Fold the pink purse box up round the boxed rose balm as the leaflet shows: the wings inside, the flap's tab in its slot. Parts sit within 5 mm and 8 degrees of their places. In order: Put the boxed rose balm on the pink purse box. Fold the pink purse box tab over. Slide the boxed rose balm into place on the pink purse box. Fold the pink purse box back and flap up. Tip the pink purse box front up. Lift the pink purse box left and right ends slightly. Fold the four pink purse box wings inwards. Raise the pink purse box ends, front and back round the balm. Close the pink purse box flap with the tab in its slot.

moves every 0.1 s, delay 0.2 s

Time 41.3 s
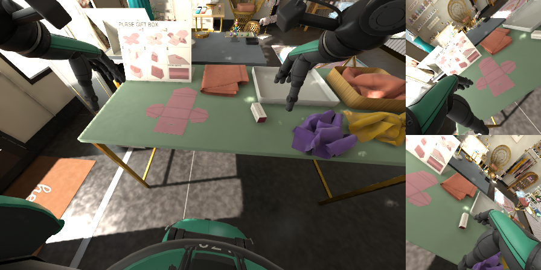C553 R551556325500600499511501599096t515488623i521606624m504606625r487607622l472604602e615545261 L439553322501600500488500401096t515512623i521394624m504394625r488393622l472396602e381555259

hold
B501504500
B502513498
B503525496
B505537495
B507547495
L496501501 B508554493
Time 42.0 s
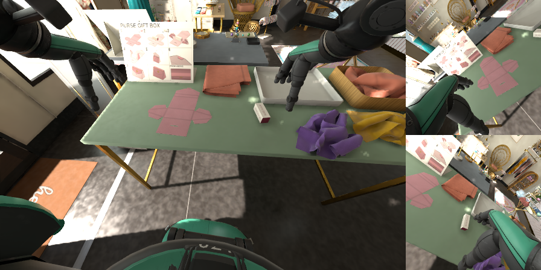C553 R551557326499600499511501599096t515488623i521606624m504606625r487607622l472604602e615545261 L439552322500600500488500401096t515512623i521394624m504394625r488393622l472396602e381555258

B509558492
B510560492
B509559493
B508554493
B507547494
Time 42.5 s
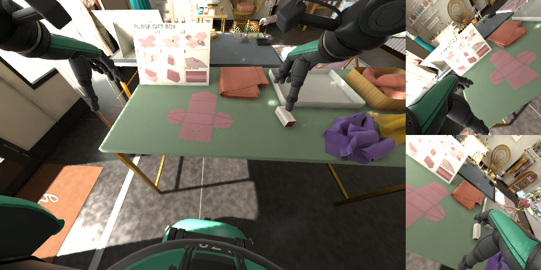C553 R551557326500600499511501599096t515488623i521606624m504606625r487607622l472604602e618545261 L439553322501600500488500401096t515512623i521394624m504394625r488393622l472396602e384555258

B506537495
B504526497
R504500499 B502513499
hold
hold
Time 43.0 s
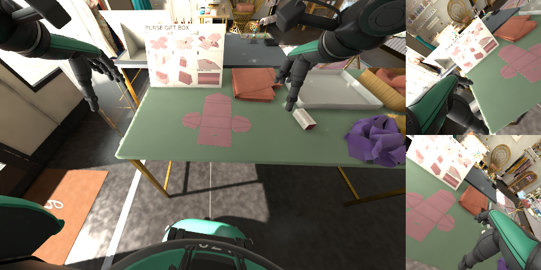C553 R551557325500600499511501599096t515488623i521606624m504606625r487607622l472604602e616545261 L440553322501600500488500401096t515512623i521394624m504394625r488393622l472396602e382555258

hold
hold
hold
hold
hold
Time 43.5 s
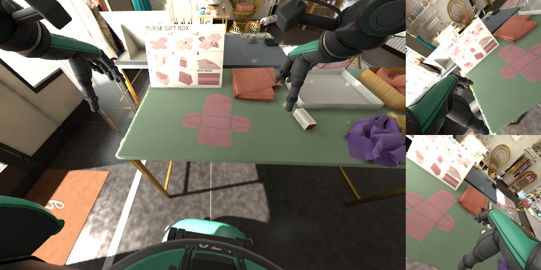C553 R551557325500600499511501599096t515488623i521606624m504606625r487607622l472604602e615545261 L439553322501600500488500401096t515512623i521394624m504394625r488393622l472396602e381555259

hold
Rm500497500
Ri498500500m500480498r500487501l500497502
Ri496500500m501453483r500460494l502476507
Ri495500500m502445459r502440468l506444494
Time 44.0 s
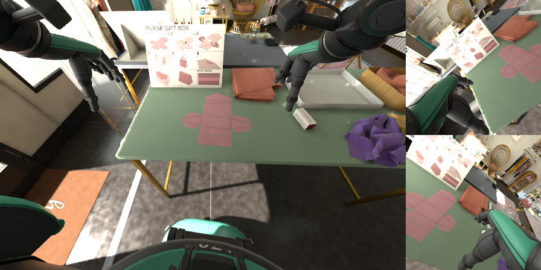C553 R551557325500600499511501599096t515488623i521606624m504606625r487607622l472604602e615545262 L439553322501600500488500401096t515512623i521394624m504394625r488393622l472396602e381555259

Rm502463455r503451451l507440465
Ri498500500m501486469r503478455l504464454
Rl501493468
Rl500501487
Rm500500499r500500498l501501496
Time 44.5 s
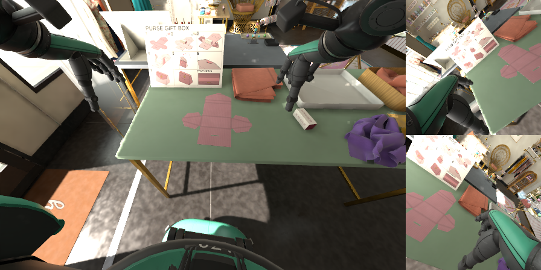C553 R551557325500600499511501599071t515488623i516605624m506544576r490540571l478537568e615545262 L439553322501600500488500401096t515512623i521394624m504394625r488393622l472396602e381555259

Rr500500498l501500497 Lm500503500
Li498500500m500520498r500513502l500503502
Rl500500499 Li496500500m500547483r500540494l502524507
Li495500500m502555459r502561468l506556494
Lm502537455r503549450l507560465
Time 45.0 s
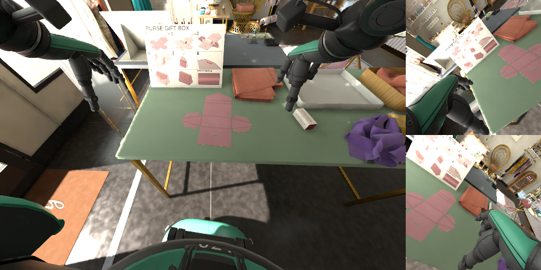C553 R551557325500600499511501599072t515488623i515606624m506544575r490540566l479539560e615545261 L439553322501600500488500401096t515512623i520394624m504408624r488402623l472398604e381555259

Li498500500m502514469r502523458l504536454
Lr501504480l501507468
Ll500499487
Rt500501500i500499500 Lt500499500i500501500m500500499r500499494l501499495
R510506504501506501500t500506502i500494502 L510508507500500499500t500497501i500503501m500500499e497491500
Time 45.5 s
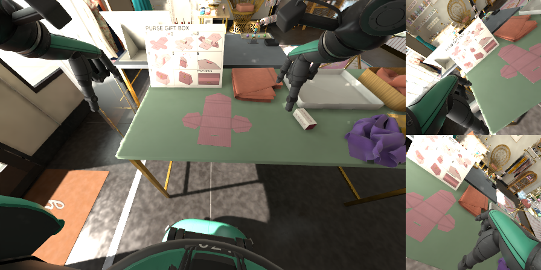C553 R551557325500600499511501599072t515488623i515606624m506544575r490540566l479539560e615545262 L439553322501600500488500401072t515512623i515395624m506457575r490460571l478461563e381555259

R523515511502513502500t500511501i500489501 L524519517500500497500t500496501i500503501r500500498e501492508
R531521515502518502500t500515501i500485501 L533525522500500495500t500499500i499500500r500500499
R533522516502519502500 L536526524500500494500t500501500i500499500
R533521515503519502500t500503500i500498500m500500499 L535527524500500494500
R532521515503519502500t499500500i500499500 L535527524500500495500
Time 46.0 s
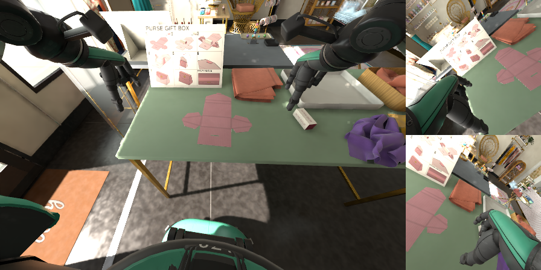C553 R560563331497600502530499595050t515502625i515591626m506544575r490540566l479539560e617546258 L450561329506600499488500401067t515509624i515397624m506457574r490460567l479461560e382554263

R531521514503519503500t500503500i500497500 L535527523500500495500
R531521515503519503500t500510500i500491500m500500498r500500499l500500498 L535527523500500495500
R532521515503519502500t501515500i501487500m500500497r500500497l501500497 L536528523500500494500
R532521515503519502500t500498500i500503500m500500501r500500501l500500501 L536527524501500494500e529523512
R531521515503519502500l500500502 L535527524501500495500e530522511
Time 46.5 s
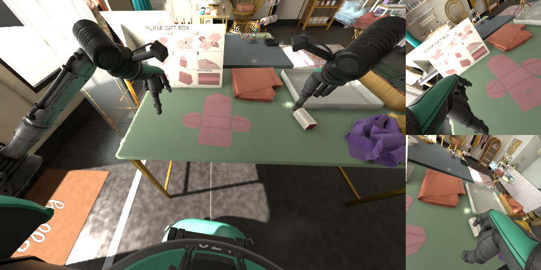C553 R577575339494599508562498579039t515509625i515583626m506544573r490540565l479539559e619550253 L468575342515599497488499401069t515511623i515397625m506457574r490460566l479461560e395566274

R531521515503519502500 L535527523500500495500
R531521515503519502500 L535527524500500494500
R531521514503519502500e496504505 L535527524500500494500
R531521514503519502500 L535527523501500495500
R531520515503519502500 L535527523501500495500
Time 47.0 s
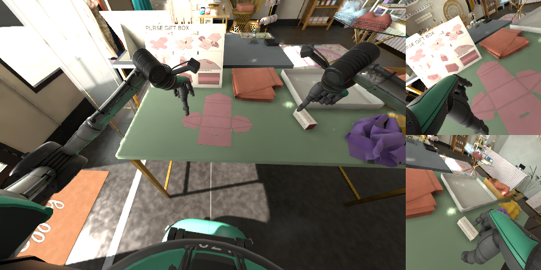C553 R594586348493599515585498552046t515505625i515588626m506544574r490540566l479539560e617554253 L487590354525597496487500401069t515511624i515397625m506457574r490460566l479461560e410576281

R531521515503519502500 L535527523500500495500
R531520515503519502500 L534527523500500495500
R521515510502514501500 L525519517501499496500
R508506504 L511508507
hold
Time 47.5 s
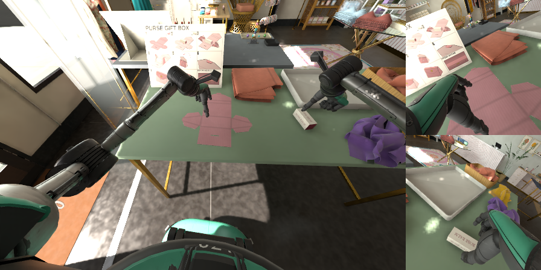C553 R610597356495598521598500520046t515505625i515588626m506544574r490540566l479539560e613557258 L505605366533594495486500401069t515511624i515397625m506457574r490460566l479461560e426580286

hold
hold
hold
R500513500500501500500t500503500i500496500 L498515500500500499500
R498525500t500508500i500495500 L496529500
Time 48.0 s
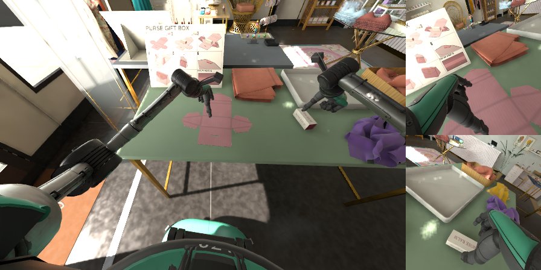C553 R611598357496597522598500517046t515505625i515588626m506544574r490540566l479539560e612558260 L507605367534594497487501401069t515511624i515397625m506457574r490460566l479461560e429580286

R498529499t500509500 L496529499
R499524500t500503500i500495500 L498518500500500500500
R500520500t500502500i500495500 L499511500
R500516500i500497500r500500499l500500499 L500506500
R500509499t500507499i500494499m500500498r500500498l500500498 L500503499
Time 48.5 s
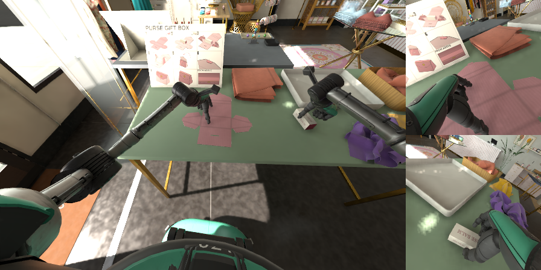C553 R611610357496597522599500517035t515512625i515582626m506544574r490540566l479539560e610562259 L505616367534594496487501401069t515511624i515397625m506457574r490460566l479461560e428583283

Rt500501500i500499500m501500500r499500500l501500500
Rt500504500i500495500l501500500
Rt500498500i500502500m500500501r500500501l500500501
hold
Lt499499500
hold
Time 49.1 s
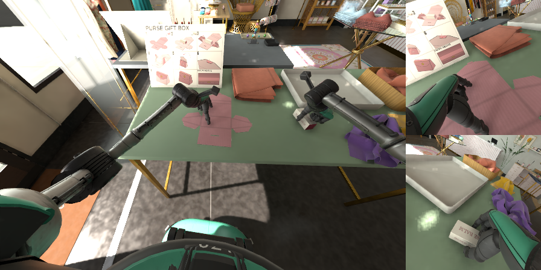C553 R611613357496597522599500517028t515517624i515576625m507544574r490540566l479539559e610563259 L505617367534594496487501401069t515511623i515397625m506457574r490460566l479461560e429584283

Li499498499
hold
Li500499499
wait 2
Rt500506500i499495500 L499503488i500496499
Rt500512500i499489500 L498503476t499498500
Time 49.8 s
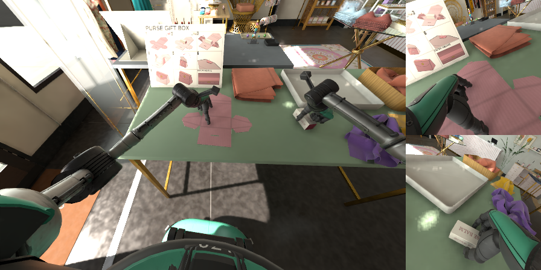C553 R611613357496597522599500517032t515514624i515579625m506544574r490540566l479539560e610563259 L506617367534594496487501401068t515511623i515399625m506457574r490460566l479461560e429584283

Rt500512500i500489500 L497503467
R499499500t500501500i500498500 L497504463e480508482
Rt500504499i501495499m500500499r500500499l500500499 L497504461t498500500i500499500
Rt501509498i502490498m500500497r500500497l501500497 L497505462t498499500i500501500
Rt501514497i502487497 L497505465t498497500i500501500
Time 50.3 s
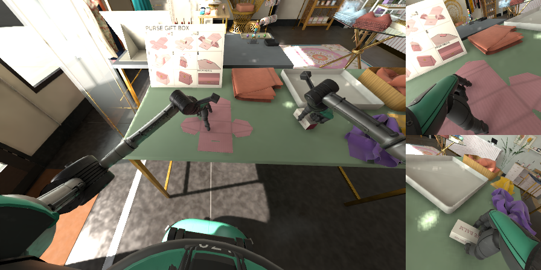C553 R611613357496597522599500517019t515523625i515571626m506543574r490540566l479539560e610563259 L505617355535594497488501401067t516508624i515396624m506457574r490460566l479461560e422587277

R500498500m500500497r500500497l501501497 L497504471
R500489500t501514497i501486497m500500497r500500497l501501497e503493500 L498499482t497498501
R500479500m500500497r500500497 L500492493t497499501
R501478500t502514497m500500497r500500497l500500498 L500487498t498502500
R500483499500499501500m500500497r500500497l500500498 L500486500t500506499
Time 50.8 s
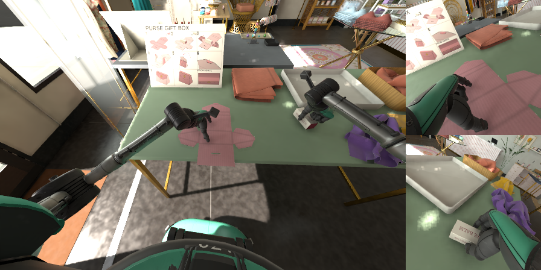C553 R610613357496597522599500517018t515524624i516570625m506544570r490540562l479539556e610562259 L504616341535594496487500401061t517503624i515397624m506457574r490460566l479461560e416589269

R496490499500495501500 L499488502500502501500t501507498
R493496498500490500500m500500497r500501498l500501498 L499489506500504502500t501505499
R486500496500487500500 L498490513501506502500
R480500494500486500500 L498491519501506502500
R473499493500486500500m500501498r499501499l500501499 L496492526500506502500
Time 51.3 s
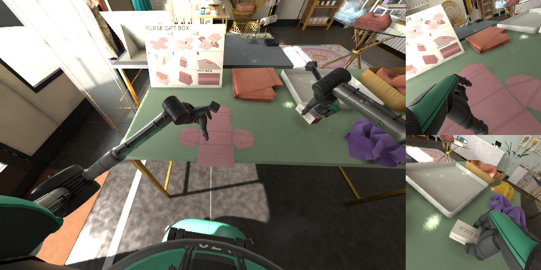C553 R609604357495597522598500522018t515524624i515569625m506544566r491540558l479540553e612560258 L504611340534594496485501401067t515509624i515396624m506457574r490460566l479461560e416587272

R468499492500486500500 L495492532500506502500
R462499490500486500500e504499495 L495493537500506502500
R458500489500486500500r500502499e502499497 L494494542501505502500
R454500488500487500500 L493495546501505502500
R451499487500487501500 L493496546501505502500
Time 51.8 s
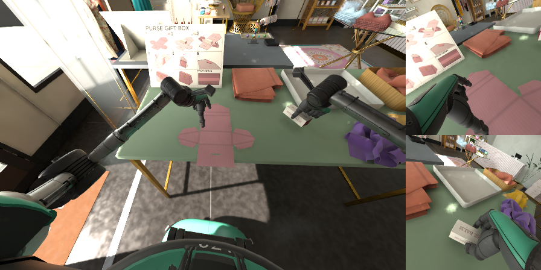C553 R596604353490597520589500546018t515524624i515569625m506545563r490541557l478542551e615560253 L501607354529595493474500403069t515510624i515396624m506457574r490460566l479461560e420582281

R449500487500486501500 L495498529
R447499487500486500500 L498499510
R446499486500486500500e491506510 L499499501501500500500
R446499485499486500500e490506512 L500500499
R447499486500487500500e487507513
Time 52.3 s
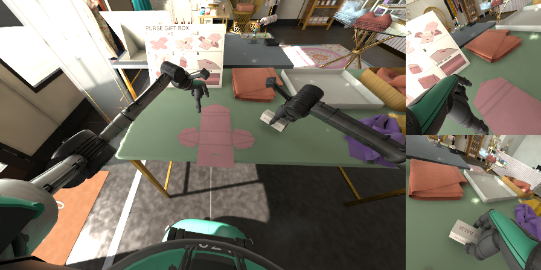C553 R567604345485597517573500569018t515524624i515569625m506545562r490543556l478542551e613563254 L498605373525596491467500406069t515510624i515396624m506457574r490460566l479461560e426575289

R447500487500487500500e485509514
R449500487500486500500e484508514
R451500487499486500500e484508514
R455499488500486501500e484507513
R458499489500486501500e485506512
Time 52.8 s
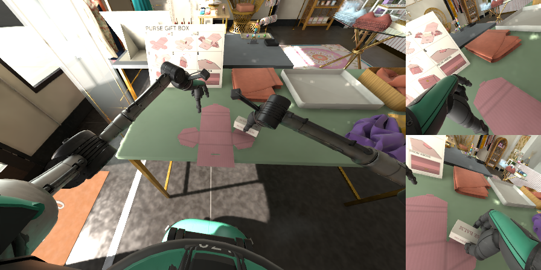C553 R539604337481597513553499585018t515524624i515569625m506545562r490543556l478542551e606567262 L498605373525596491467500406069t515510624i515396624m506457574r490460566l479461560e426575289

R463499491500487500500e486504511
R467500492500487500500e488502509
R473500493500486500500
R480500494500486500500
R487500497500488501500
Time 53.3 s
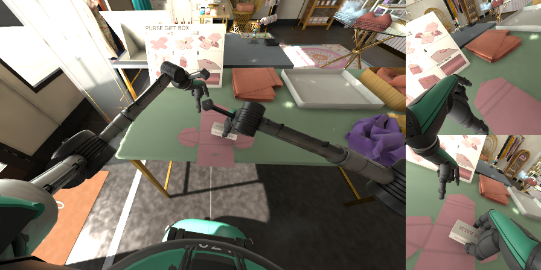C553 R517604331479597507530499595018t515524624i515569625m506545562r490543556l478542551e598569268 L498605373525596492467500406069t515510624i515396624m506457574r490460566l479461560e426575289

R493502499500490501500
R498510500500494500500 L500499500
R500517499
R500513499
hold
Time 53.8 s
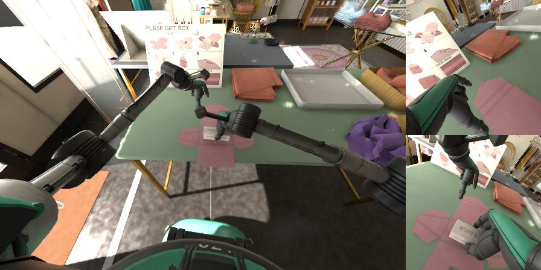C553 R511606329478597503511500599018t515524624i515569625m506545562r490543556l478542551e597570268 L498605373525596491467500406069t515510624i515396624m506457574r490460566l479461560e426575289

hold
hold
hold
hold
hold
hold
hold
R500500500
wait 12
R500502504500498500500 Lt500495501i500506501
R501504508500496500500 Lt500490501i500512501
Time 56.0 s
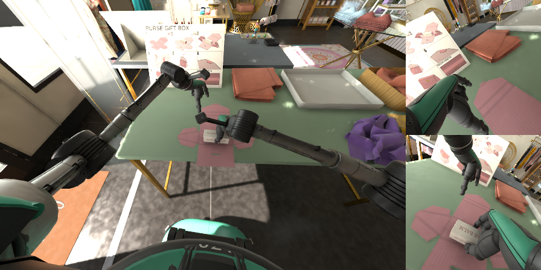C553 R511609329478597503511500599018t515524624i515569625m506545562r490543556l478542551e597571267 L498605373525596492467500406069t515510624i515396624m506457574r490460566l479461560e426575289

R501505508500496500500 Lt500487500i500515495
R500505505500497500500 Lt500489495i500513490
R499504501 Lt500490490i501512484
R500504500 Lt500488484i501511488
Lt500490486i501511493
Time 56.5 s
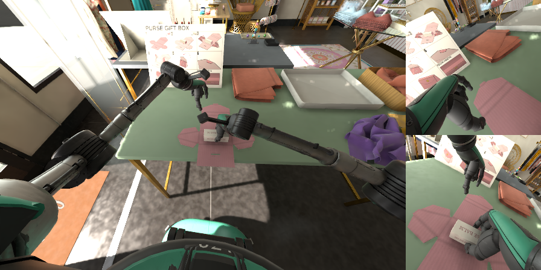C553 R511612332478597501505500600018t515524624i515569625m506545562r490543556l478542551e597571267 L498605373525596491467500406043t516494622i515416617m506457574r490460566l479461560e426575289

Lt501489492i501508498
Lt501491497i500504500
R500500499 Lt500500499i500503500
Lt500500499i501505498m500500498r500500498l500500498
Lt500499500i500501500m500499500r500500499l500500499
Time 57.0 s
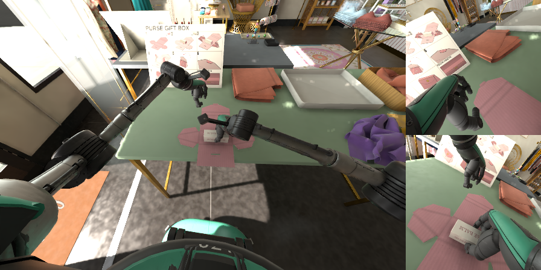C553 R511613332478597502505500600018t515524624i515569625m506545562r490543556l478542551e597571267 L498605373525596492467500406020t517478607i517430608m506457574r490460566l479461560e426575289

Lm500500501r500500501l500500501
R500500500t501514497i502487497 Lr500500501l500500501
Rt500509499i501494500m500500501 Lt500498499i500502499m500500499
Rt500495502i500507502m500500504r500499501 Lt501495499i501505498m500500497r500500497l500500497
Rt500480502i500524501m500499506r500499502l500499501 Lt501493498i501507497m500500497l501500497
Rt500472500i500530499m500500506r500499505l501498505 Lm500500497r500500497
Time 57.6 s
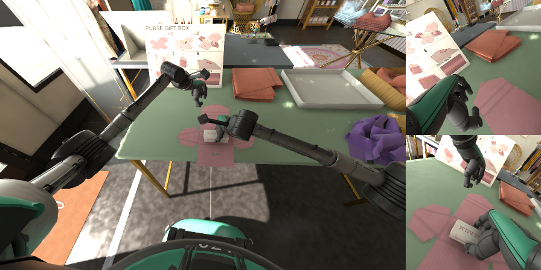C553 R511613332478597502505500600018t515524624i515570626m506545563r490543556l478542551e597571267 L498605373525596492467500406018t516477606i517432607m506457574r490460566l479461560e426575289

Rt500472497i500523497m500500506r500498506l500499505 Lt500496499i500502499m500500497r500500497l501499497
Rt500482497i500513497m500500506r500499504l500499504 Lt500497500m500500497r500500497
Ri500506498r500500502 Li500500501m500500497r500500497l500500498
Rr500500502l500500502 Lm500500497r500500497l500500498
Rr500500502 Lm500500497l500500498
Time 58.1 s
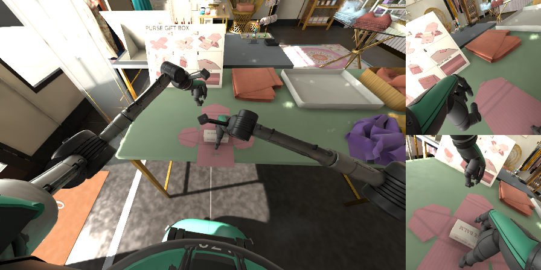C553 R511613332478597501505500600065t515492624i515600625m506544572r490541562l478540556e597571267 L498605373525596491467500406007t517469604i518438605m506456569r490460561l479460555e426575289

Rr500500502l501500502 Lt500508503i499493502m500500506r500498505l500501502
Rr500500502 Lm500501507l500501503
Lt500506502m500500506r500500506
Rl500500501 Lt500502499m500499503l500500502
Lt500501499
